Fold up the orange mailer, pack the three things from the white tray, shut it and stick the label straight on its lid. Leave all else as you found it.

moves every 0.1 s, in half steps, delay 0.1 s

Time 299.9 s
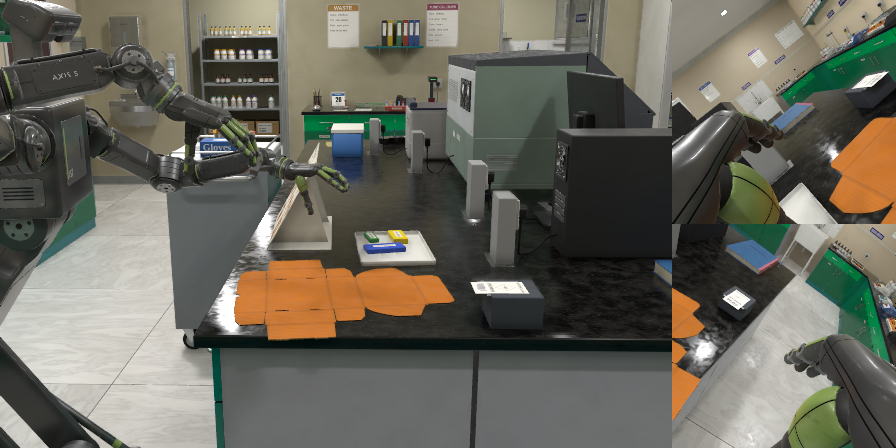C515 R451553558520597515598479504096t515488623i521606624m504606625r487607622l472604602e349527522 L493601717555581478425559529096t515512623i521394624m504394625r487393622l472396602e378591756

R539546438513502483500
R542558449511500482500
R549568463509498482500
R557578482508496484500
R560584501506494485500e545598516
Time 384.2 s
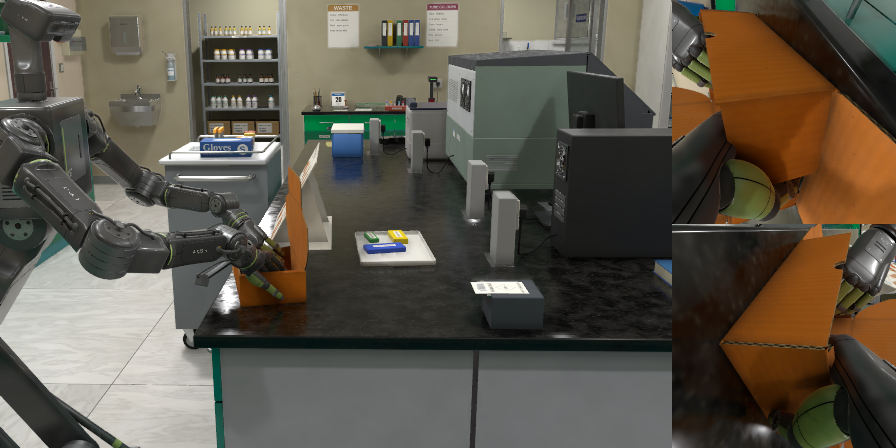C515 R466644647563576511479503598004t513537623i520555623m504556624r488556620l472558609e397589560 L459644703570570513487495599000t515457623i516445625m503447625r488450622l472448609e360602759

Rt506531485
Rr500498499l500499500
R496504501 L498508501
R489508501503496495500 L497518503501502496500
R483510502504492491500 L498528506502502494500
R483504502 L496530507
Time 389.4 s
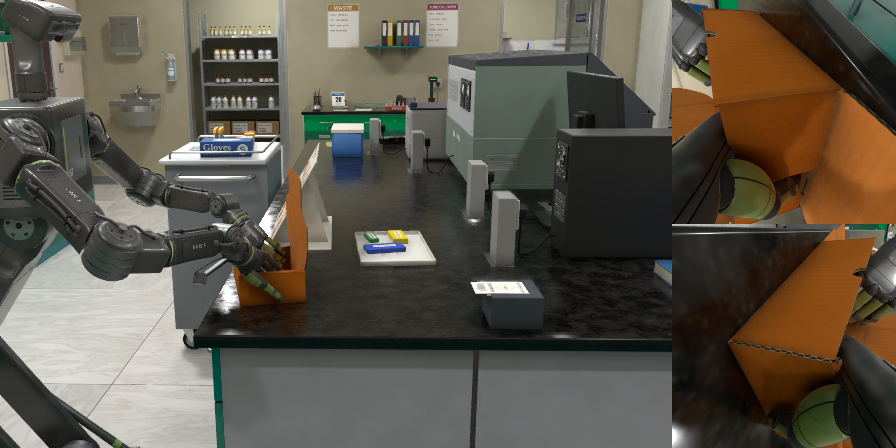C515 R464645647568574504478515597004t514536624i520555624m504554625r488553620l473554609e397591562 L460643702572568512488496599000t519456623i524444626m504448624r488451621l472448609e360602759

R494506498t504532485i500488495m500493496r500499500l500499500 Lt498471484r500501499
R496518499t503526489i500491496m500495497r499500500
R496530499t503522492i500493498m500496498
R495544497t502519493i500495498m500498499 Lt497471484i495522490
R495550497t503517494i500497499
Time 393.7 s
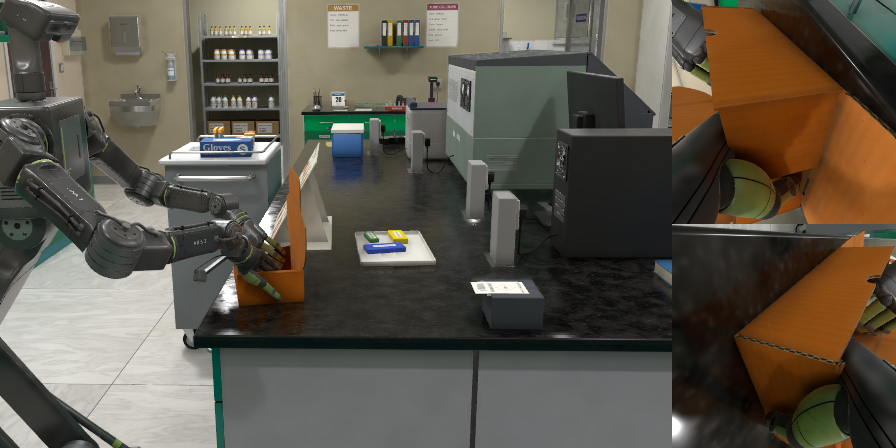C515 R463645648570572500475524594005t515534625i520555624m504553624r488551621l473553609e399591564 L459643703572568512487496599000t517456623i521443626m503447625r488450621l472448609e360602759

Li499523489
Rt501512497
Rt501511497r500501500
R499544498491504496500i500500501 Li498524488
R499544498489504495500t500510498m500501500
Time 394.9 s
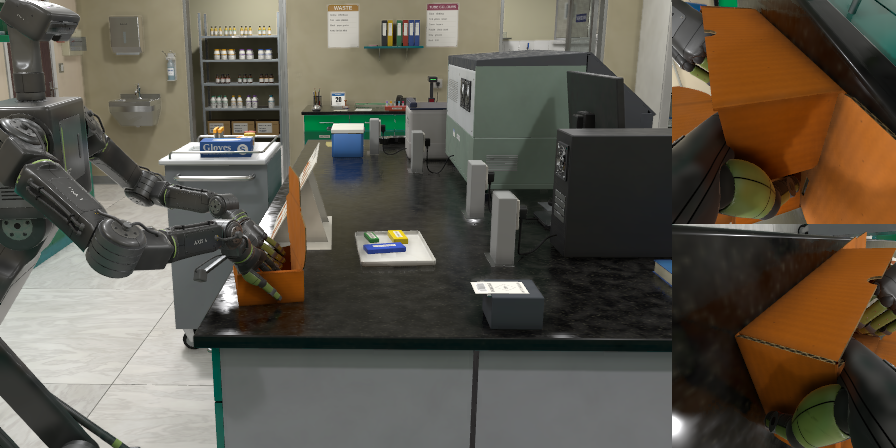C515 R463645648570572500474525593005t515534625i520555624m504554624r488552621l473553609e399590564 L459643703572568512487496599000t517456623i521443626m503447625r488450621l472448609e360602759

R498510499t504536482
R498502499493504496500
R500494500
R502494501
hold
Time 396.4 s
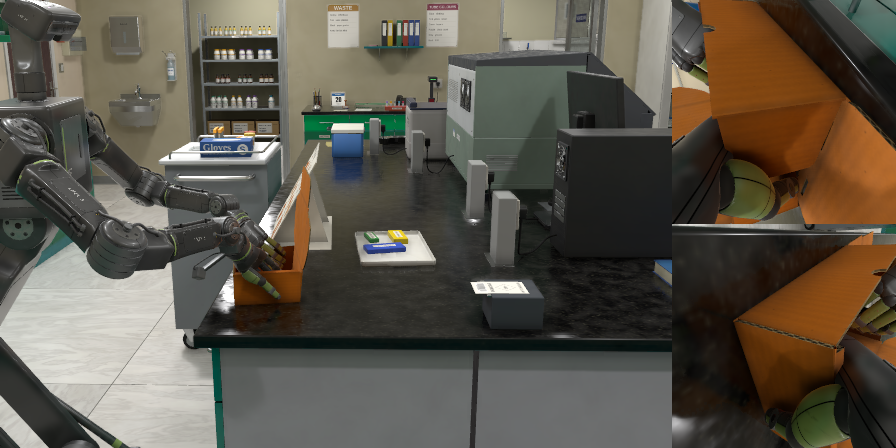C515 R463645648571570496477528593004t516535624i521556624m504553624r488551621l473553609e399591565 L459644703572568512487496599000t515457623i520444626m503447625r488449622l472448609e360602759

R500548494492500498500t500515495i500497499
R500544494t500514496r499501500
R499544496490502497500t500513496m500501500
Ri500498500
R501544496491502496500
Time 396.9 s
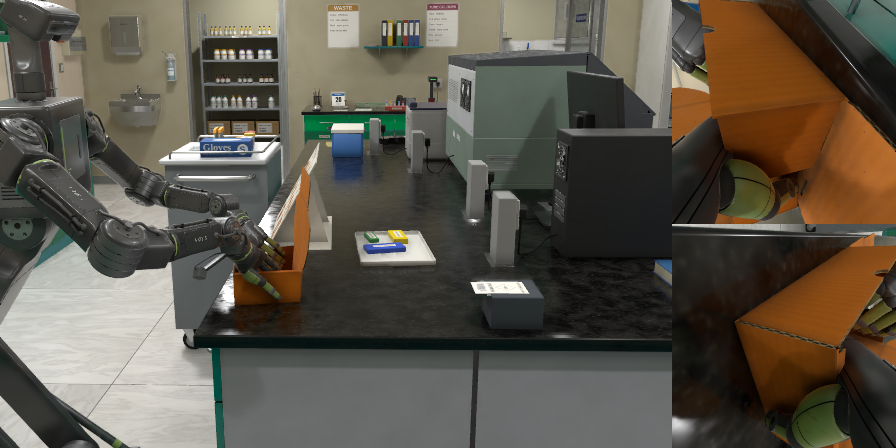C515 R463645648571571496476530592005t516534625i520556624m504553624r487552621l473553609e400591566 L459644703572568512487496599000t515457623i520444626m503447625r488449622l472448609e360602759

Rt500512497
hold
Ri501499500
Rt500511497r500501501
R501542496491504496500
R501542496489504495500t500510497i501500500
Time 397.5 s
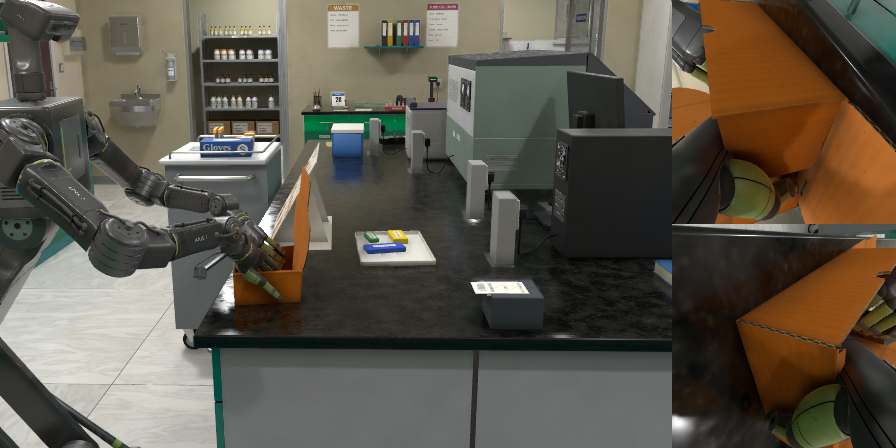C515 R463645649571571496475530592006t516534625i520555624m504554624r487553621l473553609e400591566 L459644703572568512487496599000t515457623i520444626m503447625r488449622l472448609e360602759

R501542496487506494500r500499500
Lt500470483r500504498
R501542498488504497500t500509498
hold
hold
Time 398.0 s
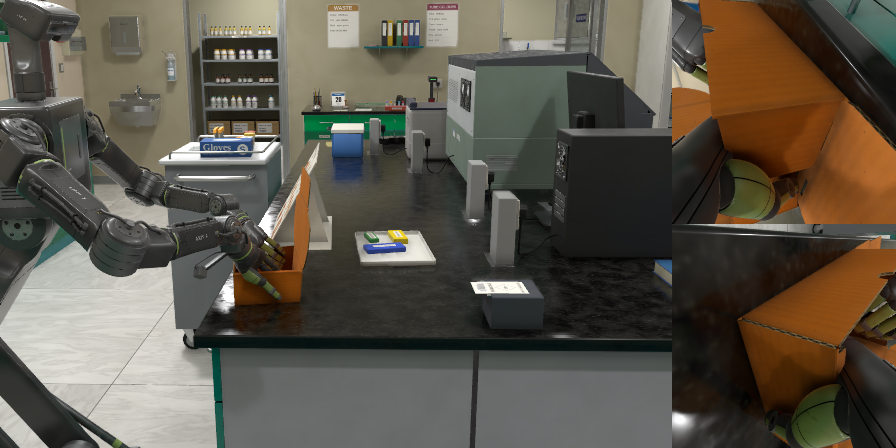C515 R463645648571570496474532591006t516534625i520556624m504554624r487552621l473553609e400590566 L459644703572568512487496599000t515457623i520444626m503447625r488449622l472448609e360602759

Rt500510497r500499500 L495506503500504500500t500481491i500513494m501505497r501503499
Rt500515496i501496500m500499500 L492502508502506499500t500497499i500502500m500501500r500501500
Rt500517494i501495499m500498499 L491500512t500502500i500498500m500498500r500498500l500498500
R499542496493508496500 L492496514500502500500i500502499m501500500r499501499l500501500
R499536496501514496500 Lt500493498i500505498m501502499r500503499
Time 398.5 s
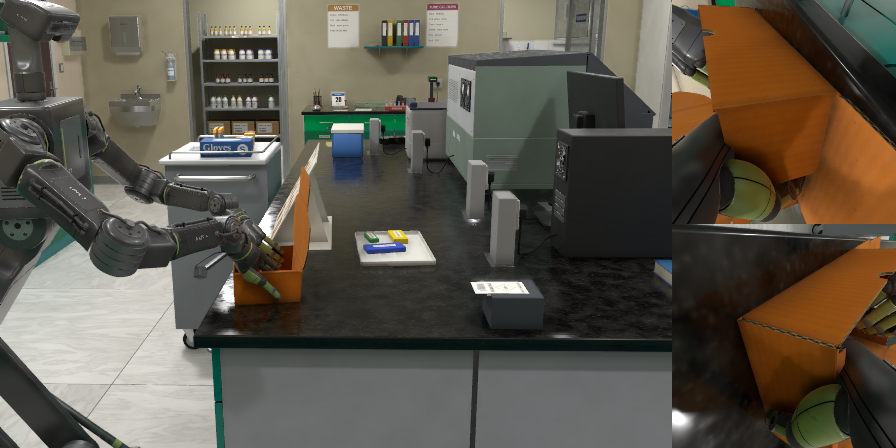C515 R463645649571570496475531592005t516535624i520556624m504553624r487551621l473553609e400591566 L457643705573568511490495599001t515460624i520443626m504445625r487447622l472447609e358600761

R499528496511518497500 Lt501487496i500508497m501504498r500503499
R499520496518518494500 Lt501485495i500508497
R499514496520518493500 L501502502r501504498
R499506496523516492500t501516495
R499500496523514490500 L501504502
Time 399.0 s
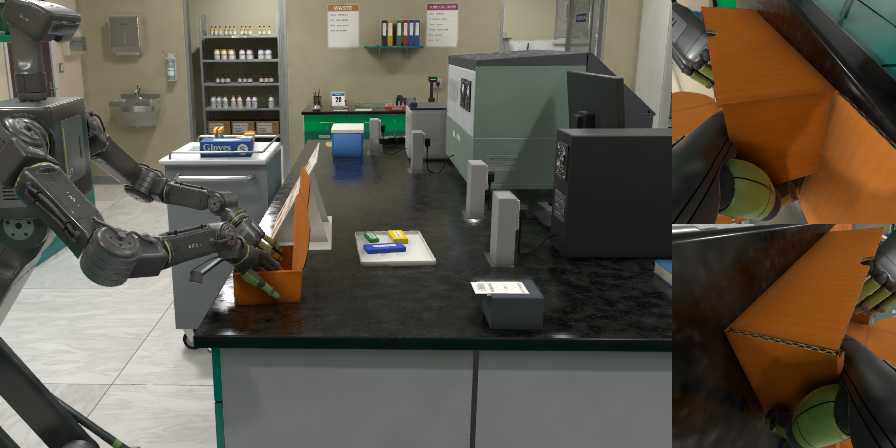C515 R463644648570571499488513598005t516535624i521556624m504555624r487553622l473553609e395595563 L457643705573568511490495599000t516459624i521445625m504446625r487448622l472449609e358599762

R499498496521504491500i499496499r501497498 L499512502i499507498
R500498494518492494500i499497499 L499522504
R502496492518484494500r501496498 L499530504500500500500
R503494490518484494500t498518494i500499500m500498500 L499536504
Rm500499500 L501538504
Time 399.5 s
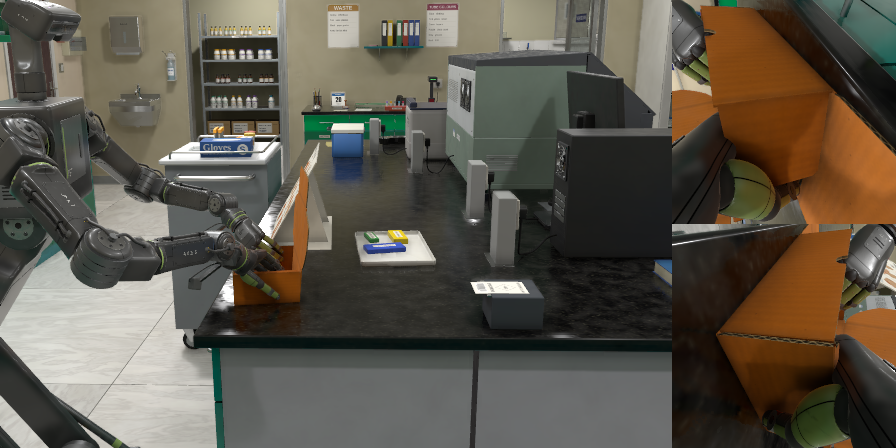C515 R463643648570570512484499599006t518534625i521554624m504554625r487553622l473554609e394592558 L458643705573568510490496599000t515459624i520446625m504446624r487448622l472448609e358600762

R504502493m500498499 L500536506502500499500
R503508495i500498499
R503514495t497518494
R503522495506494493500
R504528493
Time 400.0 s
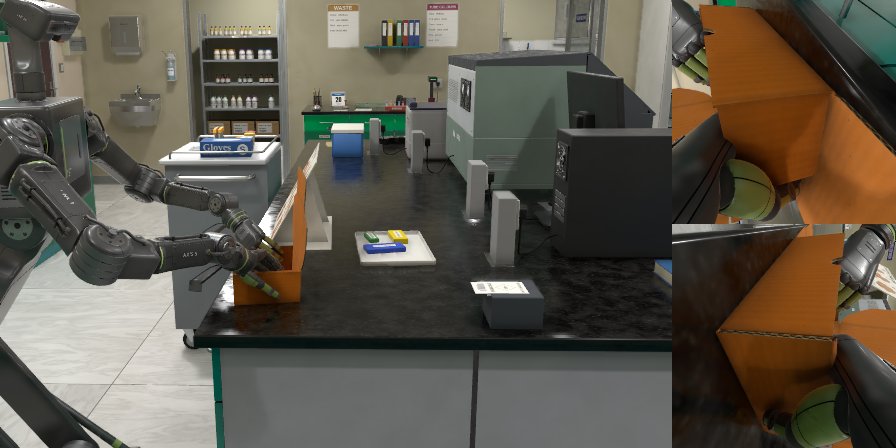C515 R463643648571569514483497599006t517533625i521554624m504554625r487554622l473554610e394592558 L458643705572568510490495599000t515459624i520446625m504446624r487448622l472449609e359600761

R504534493t499518494i500497499r500497499
R504540493502496492500
hold
hold
hold
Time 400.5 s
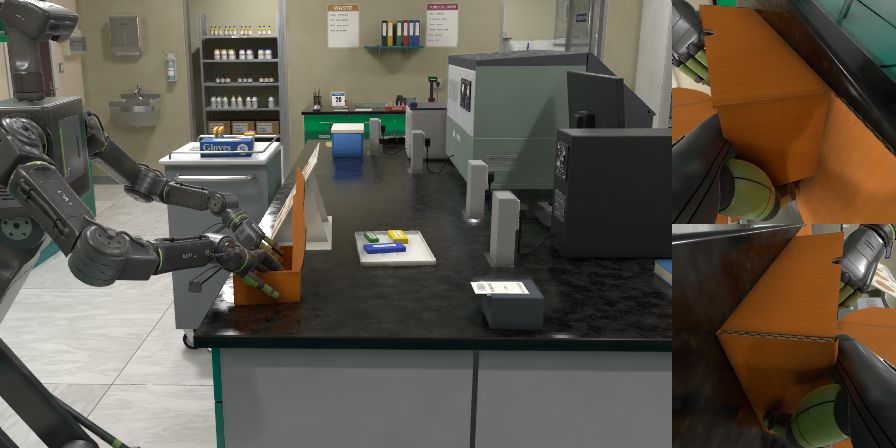C515 R463643648570570513484497599005t517534625i521554624m504554624r487554622l473554610e394592558 L458644705572569510490495599000t515459624i520446625m504446624r487448622l472449609e359600761

hold
R501520496502496494500t500520493i500497499m500497499r501496498 L499518502t502485494i500508497m500504499r500503499
R499504496t500521493 L499504498501500496500t502484494
R499500489504498493500 L499502487
R496500476504500493500i499496498 L500502477499502496500r501504498
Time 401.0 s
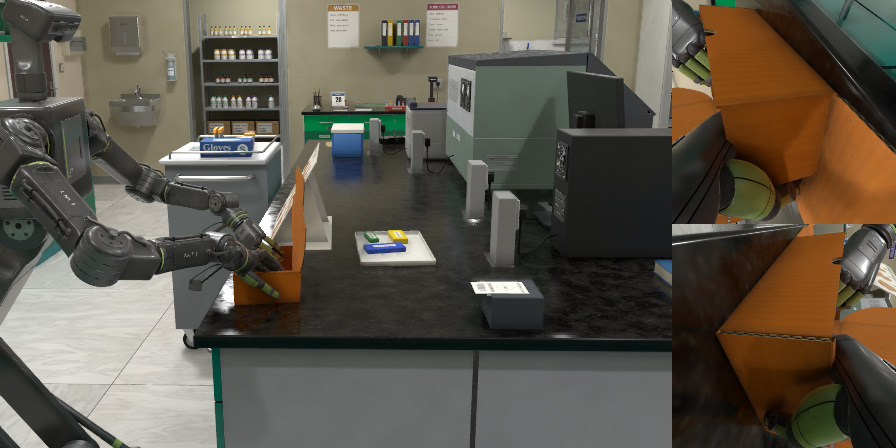C515 R464643648570570512484498599005t517534625i521554624m504555625r487554622l473555610e393592557 L458643704572569511490494599000t515459624i521446625m504446625r487448622l472449609e359600761

R495500464503500495500 L500502467499504496500
R495502457m501496498 L501504459
R494502453503502497500i500495498 L502504455501504498500
R492504450503504497500 L500506452
R492504452 L500506454499504498500
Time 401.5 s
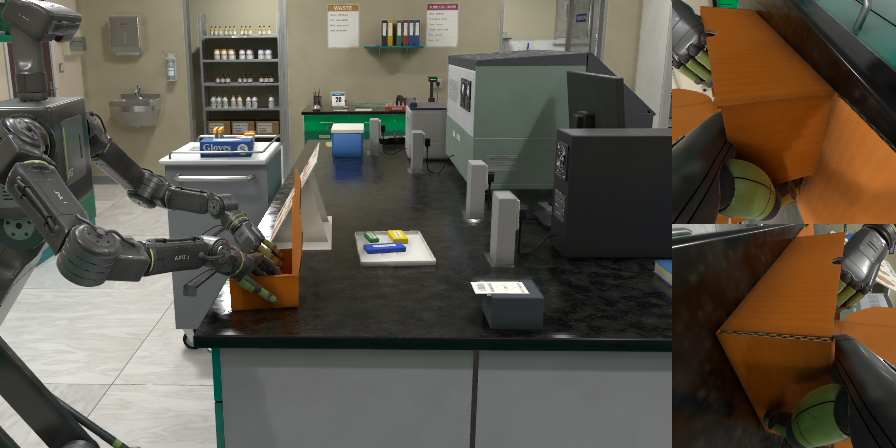C515 R462642637571569510487498599005t517534625i521554624m504555625r487554622l473555610e389589550 L458643693573568509493494600000t516459624i521445625m504447625r487448622l472449609e362603756

R493502455503502497500 L499504458
R496502462 L501504465500502500500
R496506470 L501506471500502500500t500488495i499507497r500502499
R499516481501500496500 L500506484t500496498i500502499m500501499r500501500
R500528492t500515495i500497499m500497499r501497499 Lt500501500i500499500m500499500r500499500l500499500
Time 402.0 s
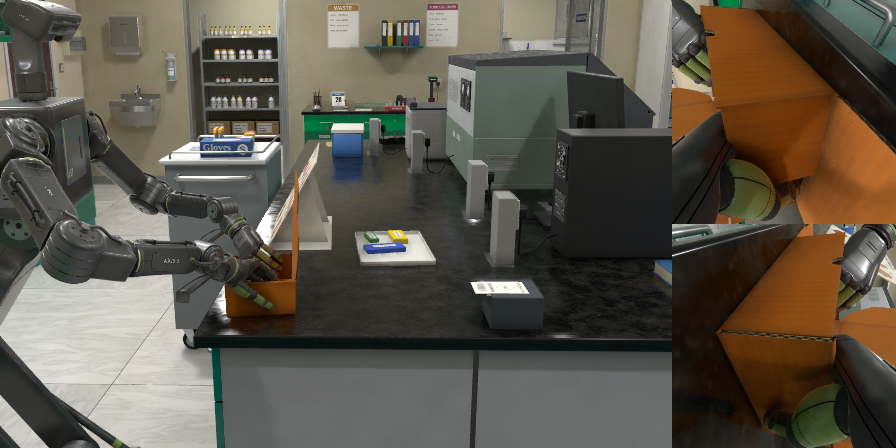C515 R462643629572569509489498599005t517535625i521554624m504555625r487554622l473555610e386586544 L459643685573568507495495600000t515460624i521445625m504447625r487448622l472449609e365606751

R499534496499500496500t500505499i500499500m500499500r500499500l500499500 Lt500503500i500497500m500497500r500497500l500496500
R497536495t500499500i500501500m500501500r500501500l500501500 Lt500505500i500495500m500495500r500497499l499495500
R497540495498500493500t500497500i500503500m500503500r500503500l500502500 Lt500515500i500486500m500487500r501487500l499484500
R499542496498502491500t501496500i500505500m500505500r500504500l500506500 Li500488500m500488500r501489500l500486500
R498542493t500490499i500512501m500513500r500513500l500515500 Lt499509500i500492500l500489500
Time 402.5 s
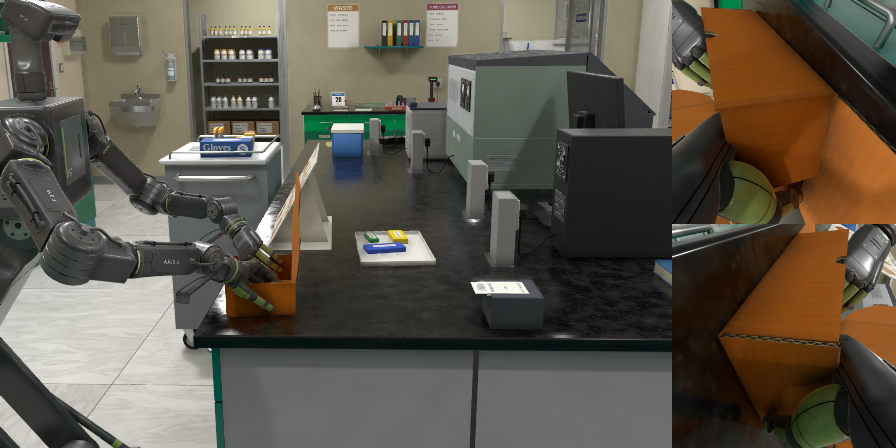C515 R462644629572569507491499600012t516530625i521557624m504557625r487557623l473557610e386588546 L458643685573568507495495600024t516472624i521433625m504435625r488437622l472435609e365606751

Rt499491498r500510499l500513500 Li500498500r500493500l501494500
R499538489t499494499i500508501r500508499l500509499
Rt499500500r500504499l500504499
R501534490t499500500i500504500m500503500r500505500l500504500 L500502500t500501501i500499500m500498501r500498500l500498500
R500518494498500491500i500503500 L499494502
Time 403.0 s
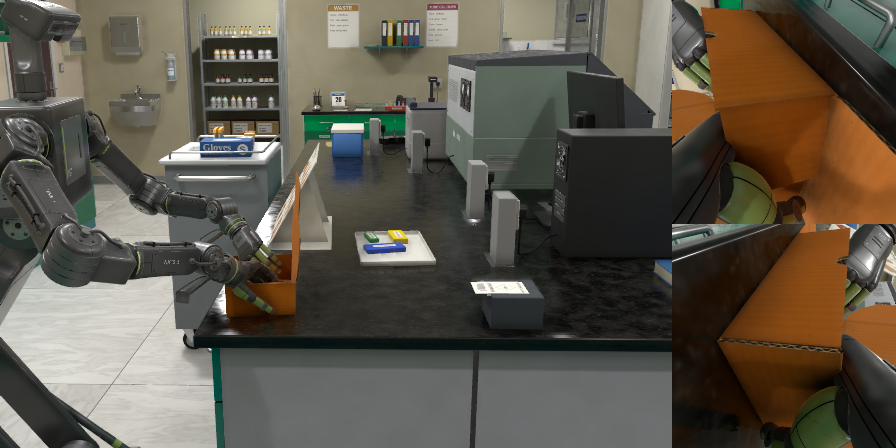C515 R461644630571570507491499600031t515523624i521569625m504569625r487570621l473572609e386588546 L458643685573568507495495600029t515476624i521431625m504431625r488430622l473429609e365606751

R497498497499498496500 L497482503t500501500m500499500
R491474494505494505500 L495462503499500502500
R485448486508490517500 L491446502500500506500
R474436487505494526500 L487434503500498515500
R467436493500500533500 L485430502499498518500
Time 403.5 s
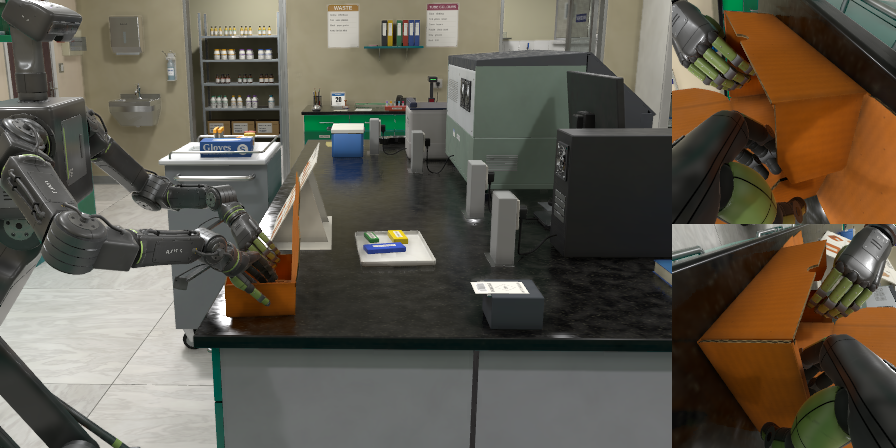C515 R458635627560579511487496599034t515522624i521571625m504571625r487572622l473574610e388579542 L456632686569572507495495600031t515476624i521430625m504430625r488430622l473428609e367602754

R471440499497502536500 L484442504498500514500
R478444505497506534500t500496500i500504500m500504500r500504500l499504500 L487462509497500505500t500506500i500494500m500493500r500494500l500494500
R483452526500514531500 L493488527486494507500t500510500i500490500m500489500r500490500l500491500
R487462550499522527500 L495506544474488512500l500492500e465502522
R489480563500524523500 L496518553467486514500l500495500
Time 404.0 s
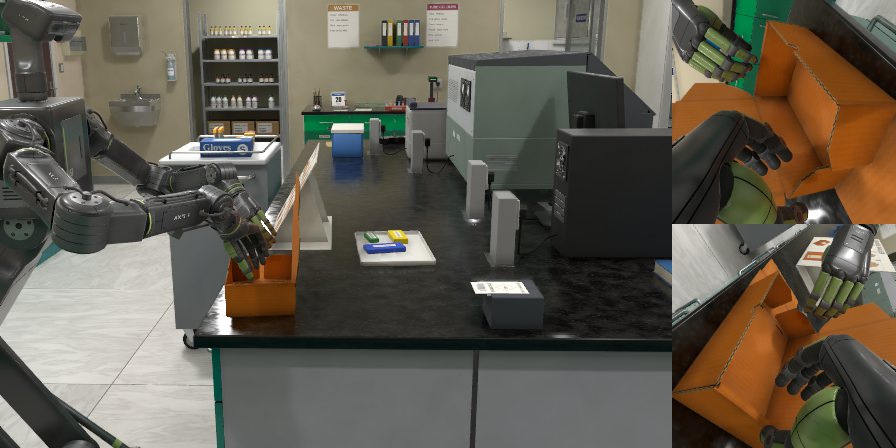C515 R452621632534594505500494600041t515519624i521574625m504575625r487576622l472577610e395572544 L454624691561579502491505599048t514485624i521421626m504421625r488421622l473420609e365598759

R491500564501524521500 L496520555467486514500
R498526555500526523500 L496518553467486514500
R502546546500526523500 L496518553467486514500
R508560533501526521500 L496520553467486514500
R513564520501526521500 L494520552467486514500
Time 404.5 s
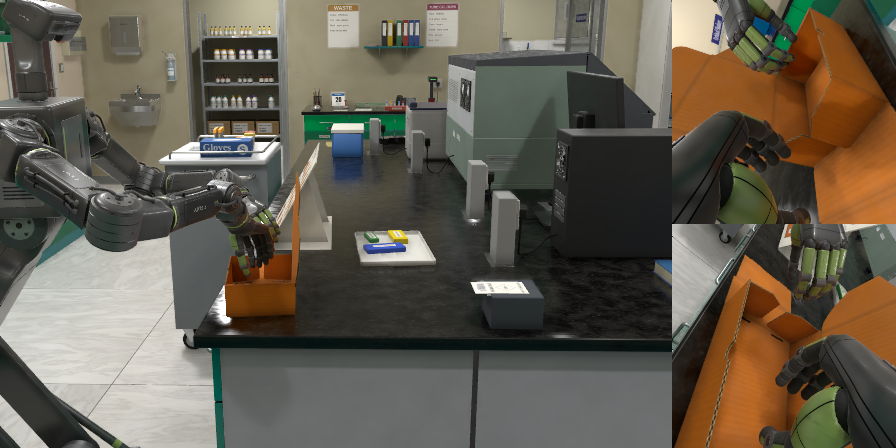C515 R451629646514599500525497597041t515518624i521575625m504575625r487576622l472578610e403577557 L452629705550585482475533591051t514486624i521420625m504419625r488420622l473417609e355599763

R514568510501526521500 L495518550467488514500
R513568506501524521500 L494518552467488516500
R508560502501516513500e503520521 L494520552467486516500
R502548501 L494520552469486515500
R498538499 L495520550469486515500
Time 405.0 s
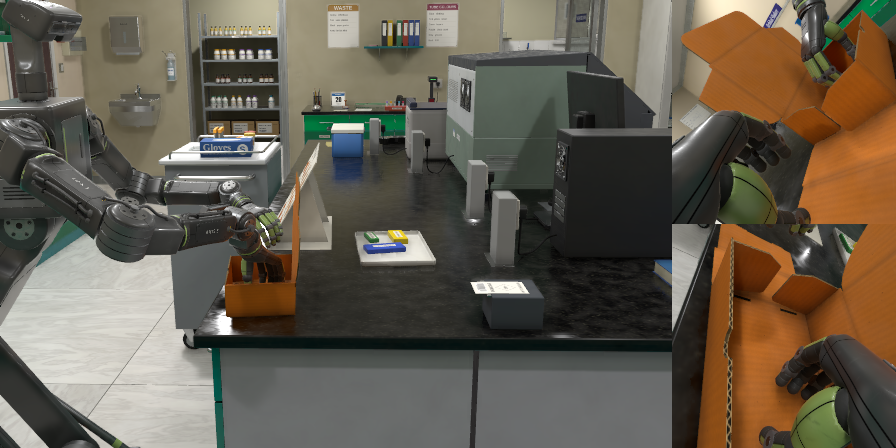C515 R453646648499600499541501591041t515518624i521574625m504574625r487576622l472578610e404584564 L451634719542582462459555573051t514486624i521420625m504419625r488420622l473417609e349603762

R496530499 L495518548469488515500
R495532497i500503501 L497514528481492509500
R495532495t500502501m500502501 L500508508
Ri500505501
Rt500503501 L502502499
Rt500503501i500506501m499502501
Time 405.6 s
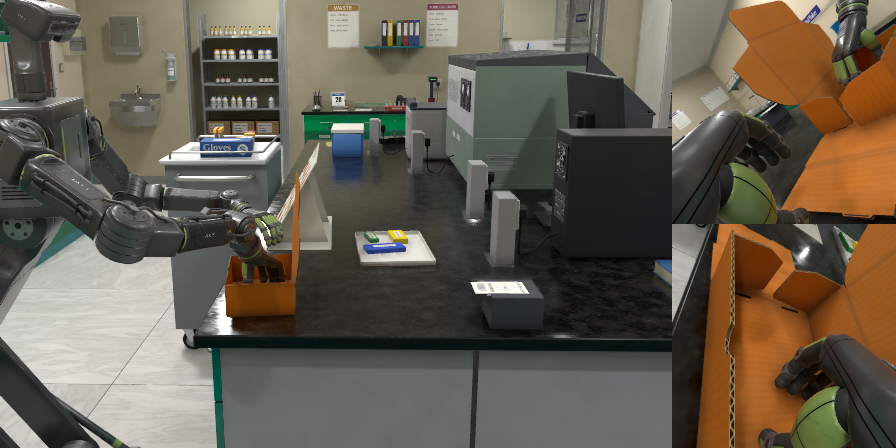C515 R454646649500600499541501591041t515517624i521572625m504574625r487576622l472578610e404584565 L450636725539579452451562561051t514486624i521420625m504419625r488420622l473417609e348605761

Rm499503501
Rt500504500i500507501
hold
Ri500507501
Ri500508501m500503501
hold
Rt500504500i500508501
Ri500509501 L504502493497496505500t501494500i500505500m500511500r500505500l500510500
L505502481492488516500
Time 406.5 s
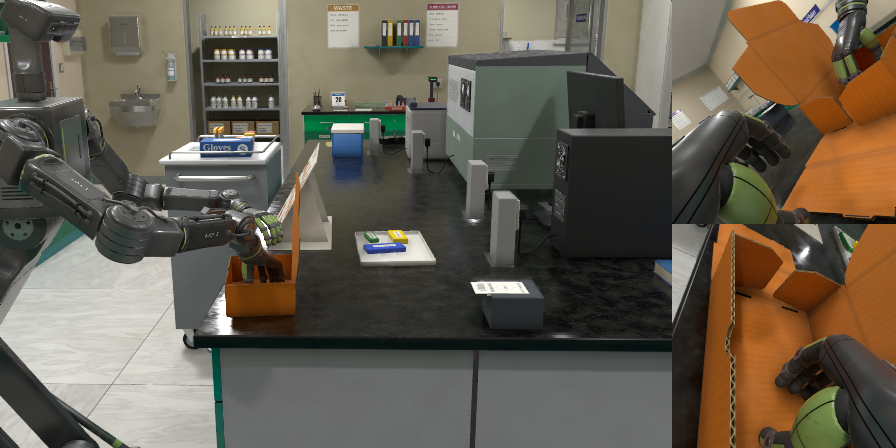C515 R453646648500600499541501591041t515518625i521573625m504575625r487576622l472578610e404584565 L450636725538579452449561560049t515485624i521421626m504422625r488421622l473420609e348605761

Rt500504500 L503504472487484526500t500494500i500505500m500505500r500505500l500504500
L504504470485482527500t500496500i500505500m500502500r500505500l500502500
Rt500505500i500510501 L504504468485482527500t500497500i500505500m500501500r500505500
L504504468487482527500t500497500i500504500
Rm500502502 L504502470487482526500t500494499i500504499m500502499
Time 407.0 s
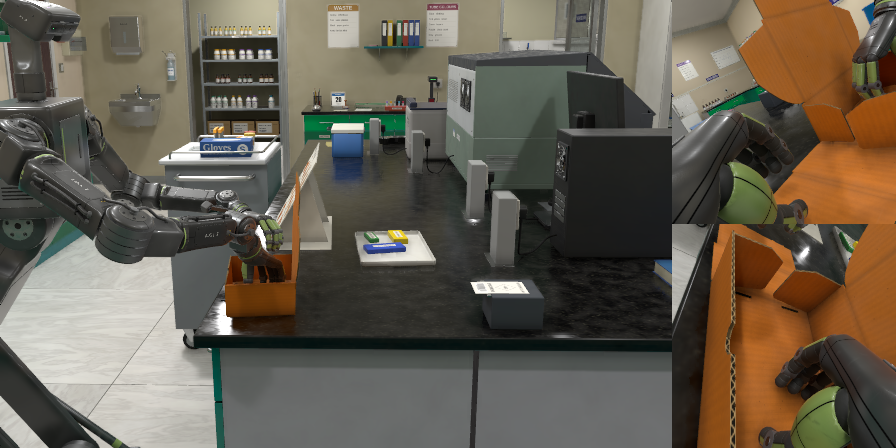C515 R453646648500600499541501591041t515518625i521574625m504575625r487576622l472578610e404584565 L450636716527580447426553543034t515478624i521429626m504430625r488429622l473427609e348603762

Ri500510501 L504504470485482525500t500498500i500501500m500501500e507482514
L506504470485482527500t500495499i500504499m500502500
L505504472485482527500t500501501i500499501m500499501
Rm500503501 L504504470485482527500i500499500
Ri500507500 L502506469487482527500m500499500
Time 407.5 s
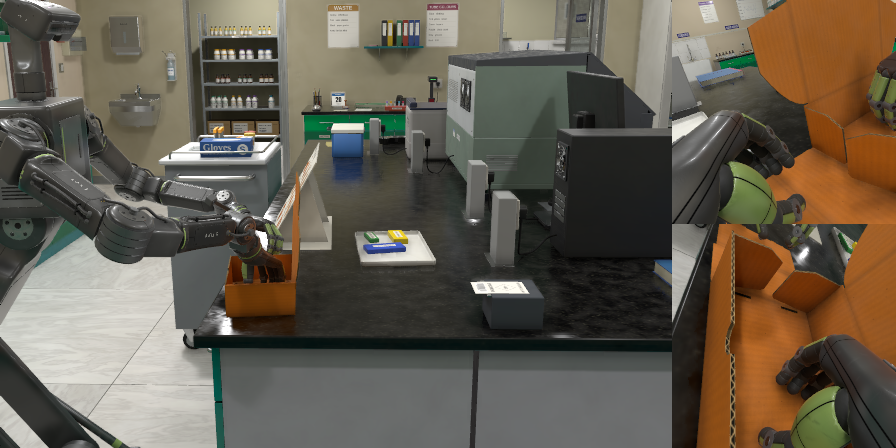C515 R454646648500600500541500591043t515518625i521577626m504575626r487576622l472578610e404584565 L450637708517578439410537522030t515475624i521431626m504430625r488429622l473427609e351598766

Rt500506499 L504504470487482527500t500501500
Ri500506500 L504504470485482527500
Ri500504500 L503504472485482527500
L504504470485482527500
Rt500505500i500503500m500502501 L504506470485482527500
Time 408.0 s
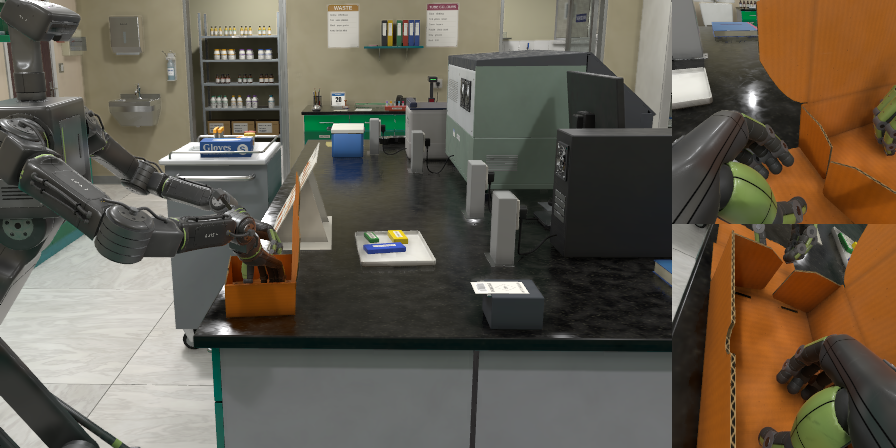C515 R454646648500600500541500591044t515518624i521578625m504575625r487576622l472578610e403584565 L451637699509572431401515503031t515476624i521430625m504430625r488429622l473427609e356595767

Rt500507500i500498500m500499500 L504506470487482527500
Rt500511499i500495500m500498500 L504504468490486522500
Rt501513498i500494499m500497499 L505502466495492511500
L504504470
Rt501512499 L504504478
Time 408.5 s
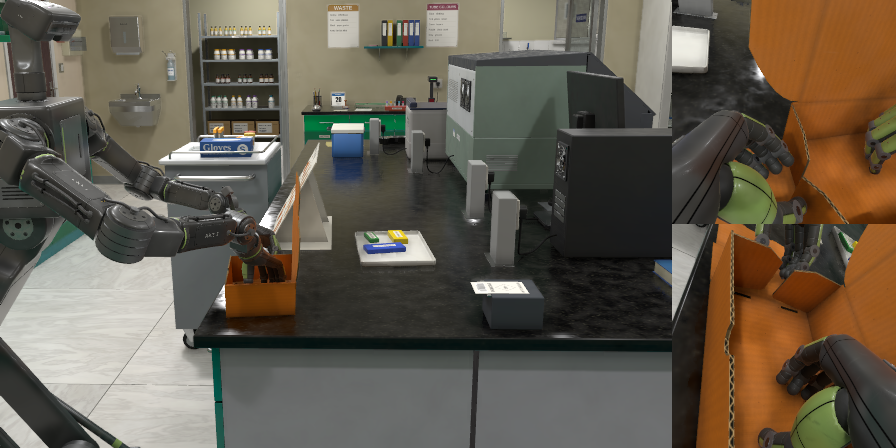C515 R454646648500600499541501591042t515517624i521577625m504572624r487576622l472578610e404584565 L451637691506568427400500492031t515476624i521430625m504430625r488429622l473427609e358599762

Rt500511499 L502502484
Rt500510499i500496500m500501501 L502502486
L502502501
Rt500510499i500497500 L500500525
Rt500509499 L498500539502504494500t500511500i500489500m500489500r500490500l500491500
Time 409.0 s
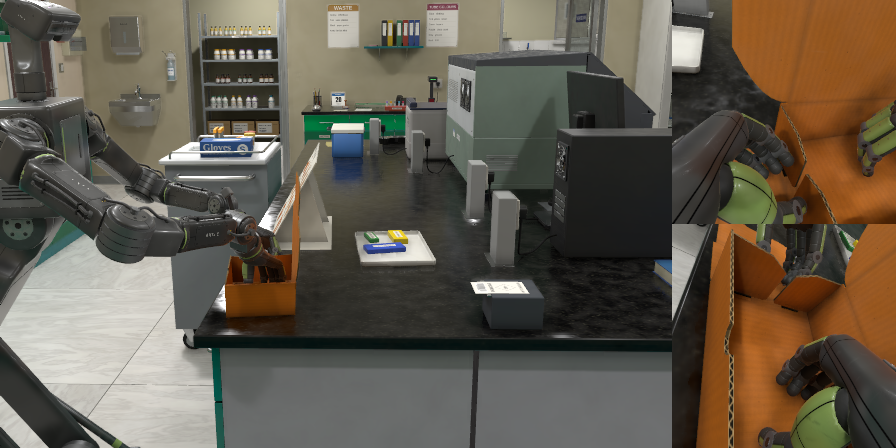C515 R454646648500600499541501591042t515517624i521576625m504572625r487576622l472578610e404584565 L451637690506568427400500492031t515476624i521430625m504430625r488429622l473427609e358599762

Rt500508499i500498500 L498500537508512484500
L500500533512516476500m500492500l500492500
Rt500507499 L500500531513518473500t500503500
L500502533515518473500
L500502531515518473500
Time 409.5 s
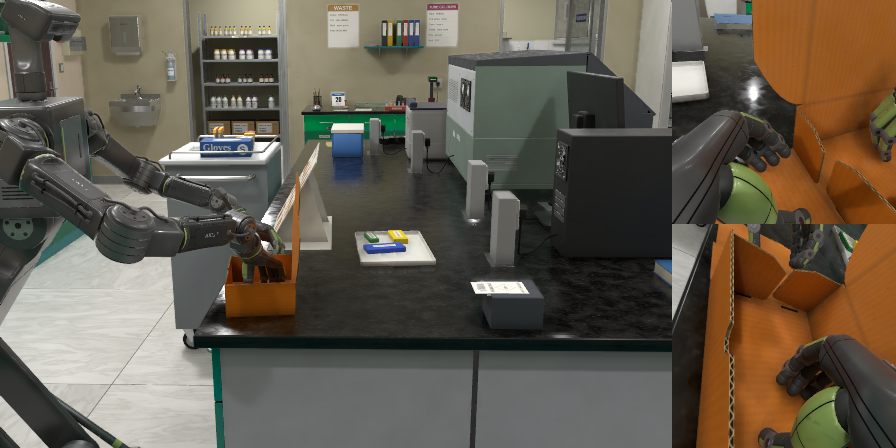C515 R454646648500600499541501591042t515517624i521576625m504572625r487576622l472578610e404584565 L451637700511574433402521507052t515487625i521420625m504420625r488420622l473417610e356594768

Rt500509499 L500500531513518473500
Ri500498500 L500502531513518473500
Rt500510499 L501502529515518473500
L499502529515518473500
L498502531515518473500
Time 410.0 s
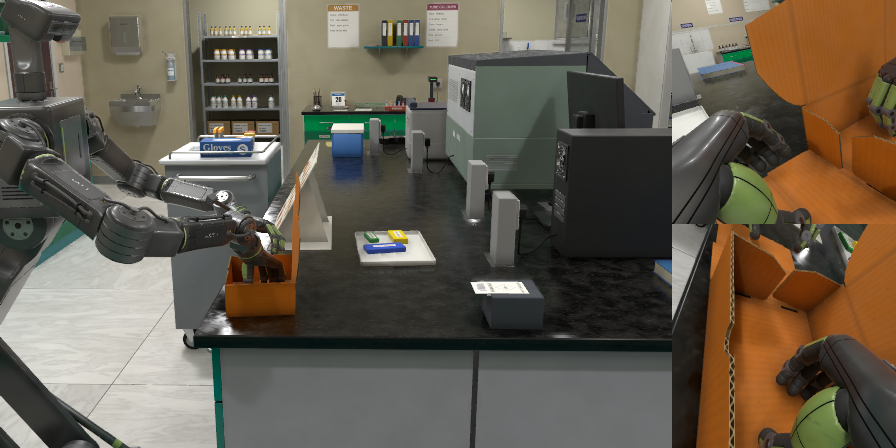C515 R454646648500600499541500591042t515517624i521576625m504572625r487576622l472578610e404584565 L451636709520579441413542527052t515487625i521420625m504420625r488420622l473417610e350598766

L500502531515518473500
L500502531515518475500
L500502531515518475500
L500504531515520473500
L500504531515520473500e502506494
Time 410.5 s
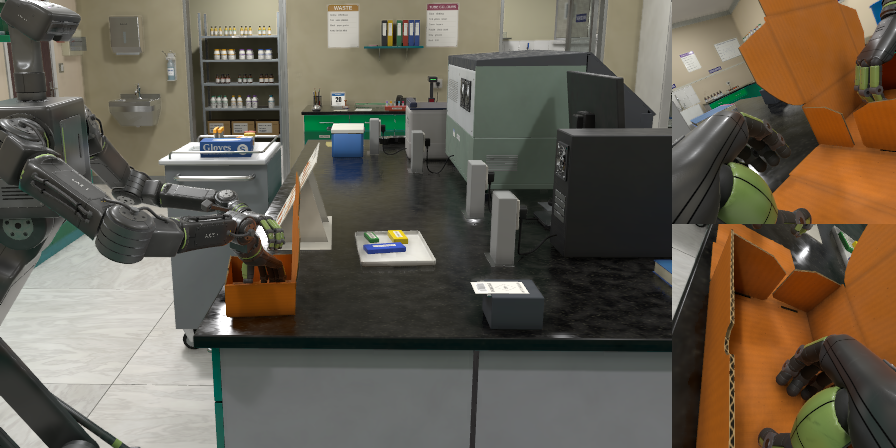C515 R454646648500600499541500591042t515517624i521576625m504572625r487576622l472578610e404584565 L450636718530580448432556548052t515487625i521420625m504420625r488420622l473417610e348602763

L498502531513518473500
L500502531513516473500
L500504523511514480500
hold
hold
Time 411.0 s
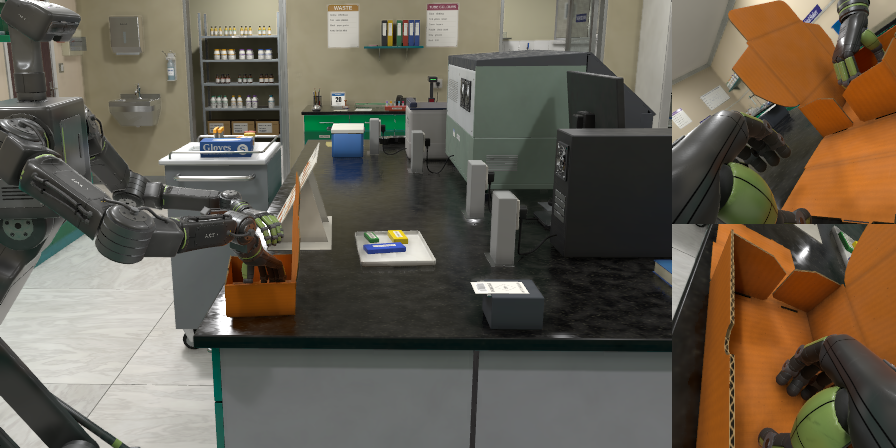C515 R454646648500600499541501591042t515517624i521576625m504572625r487576622l472578610e404584565 L450636725539579452451562561052t515487625i521420625m504420625r488420622l473417610e349603762

hold
hold
L502514492
L504526486
L502528484
L502522486
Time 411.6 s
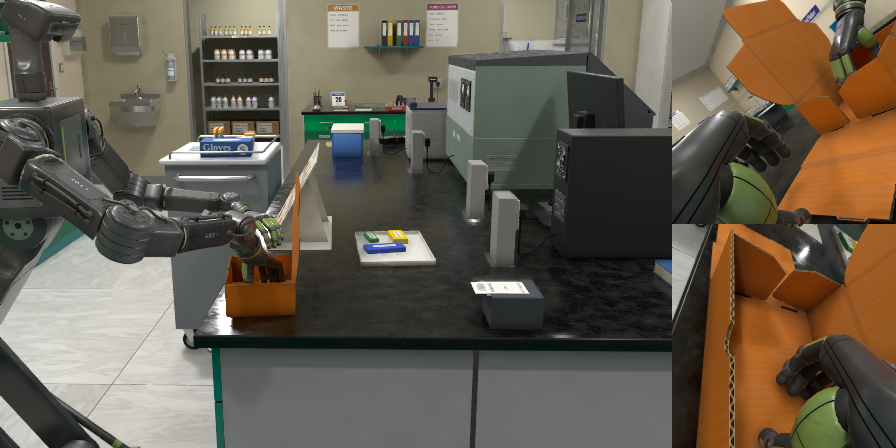C515 R454646648500600499541500591042t515517624i521576625m504572625r487576622l472578610e404584565 L450639723539579452451562561052t515487625i521420625m504420625r488420622l473417610e349605760

L503514482
L504508478
L503500482
L501494488t503500500
L503484490
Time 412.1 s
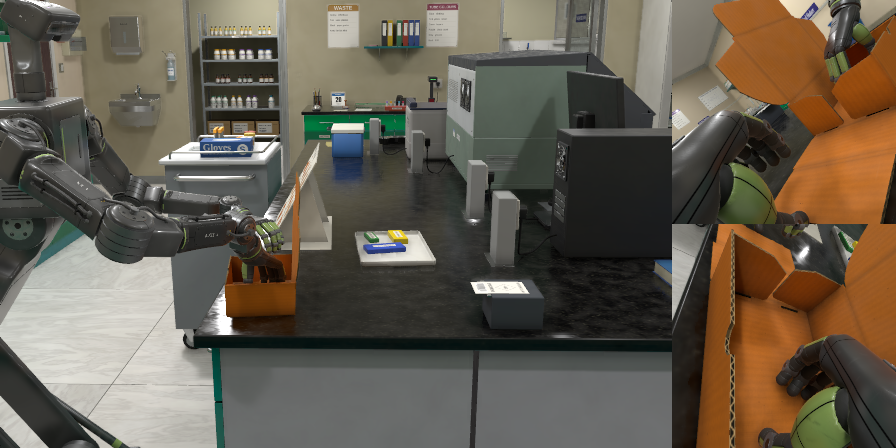C515 R454646648500600499541501591042t515517624i521576625m504572625r487576622l472578610e404584565 L451640719539579453451561562055t511490624i521420625m504420625r488420622l473417610e349606759

L503474490t506496500
L502468486
L501464480t507493500e500484515
L503464472t508491500e502484515
L503466466t510489500
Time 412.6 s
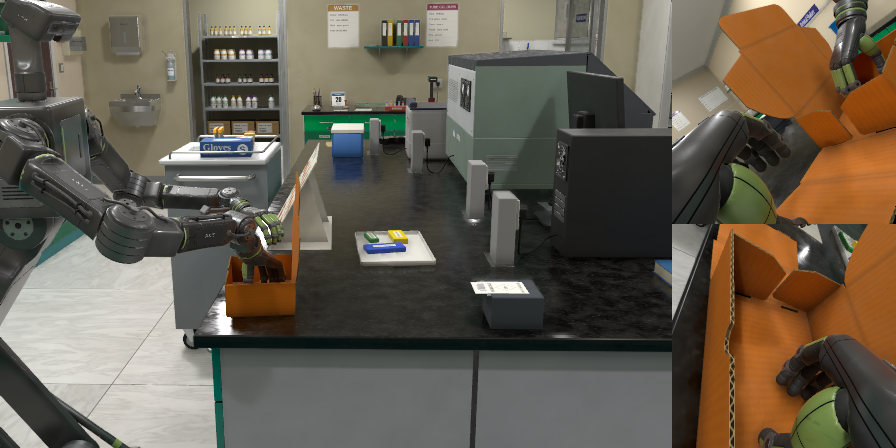C515 R454646648500600499541501591042t515517624i521576625m504572624r487576622l472578610e404584565 L451631717539579453451561562059t510494624i521420625m504420625r488420622l473417610e349602763

L503470459t510487500
L503474457t511486500
L501478471t511486500
L501482496t510489500
L500498537t501500500
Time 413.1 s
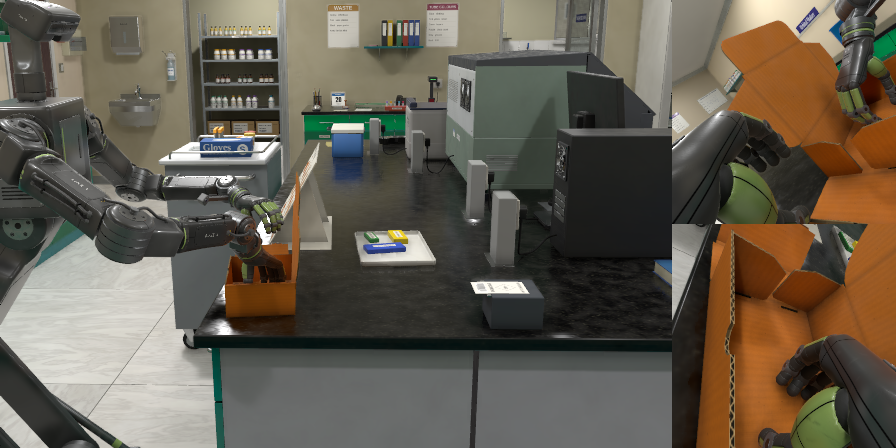C515 R454646648500600500541500591042t515517624i521576625m504572625r487576622l472578610e404584565 L451623710539579453451561562046t520481624i521419625m504420625r488420622l473417610e350599765

L495524565t495506501
L494558562t494508500
L499580543t495505500
L500578516
L502560499e507516481
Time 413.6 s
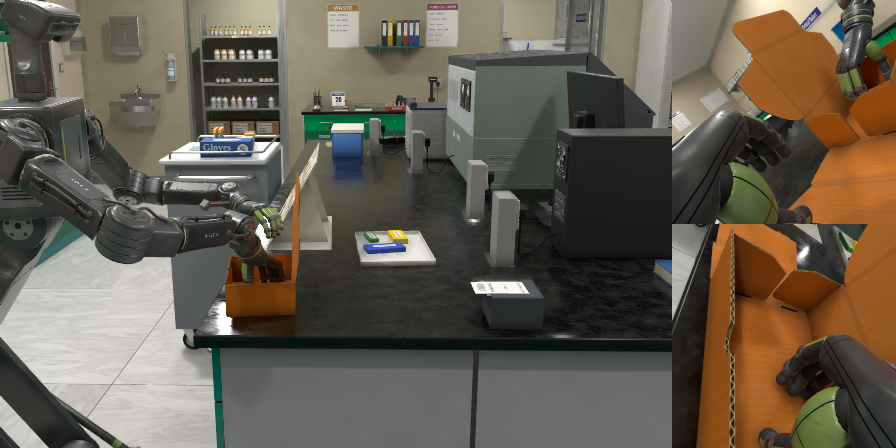C515 R454646648500600500541500591042t515517624i521576625m504572625r487576622l472578610e404584565 L450635723539579452451562561051t516486624i521419625m504420625r488420622l473417610e349604761

L502534494
hold
hold
Lt500501500
L503504497
L505502483
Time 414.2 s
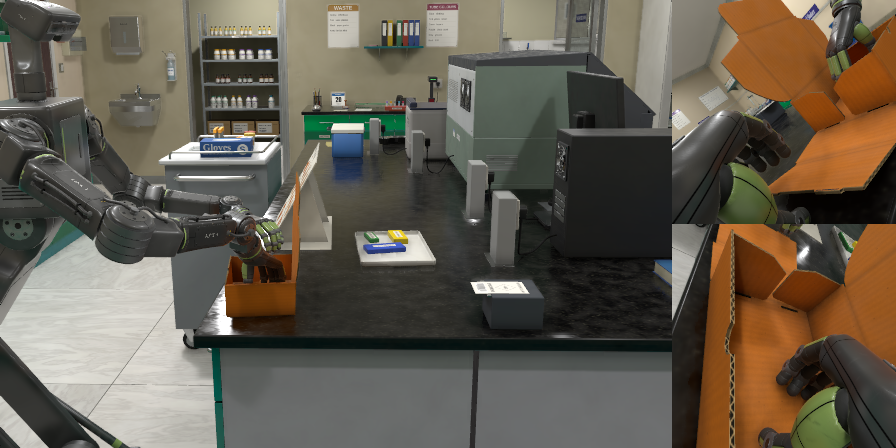C515 R454646648500600500541500591042t515517624i521576625m504572625r487576622l472578610e404584565 L450640723539579452451562561051t515486624i521419625m504420625r488420622l473417610e349605760

L504500468t501502501
L503492464502500501500
L499480467504502501500t501500500
L493458471504504499500t500499500
L489440472505504495500
